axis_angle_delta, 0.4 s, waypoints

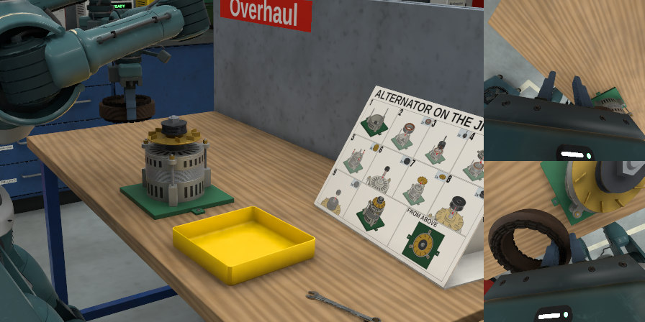R 323 130 185, 0 -2 -100, -17 -98 2, 21. L 350 453 258, -1 0 -100, 68 -73 0, 34. Base. Camera -105 -1289 547, 43 85 -31, 89 -45 1

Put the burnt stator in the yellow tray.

right position: -4.3 -15.5 4.6; rotation: 0.98 -0.05 -0.19 1.1; gripper: 0.0
left position: -0.1 0.0 0.0; rotation: 0.86 -0.52 -0.02 0.1
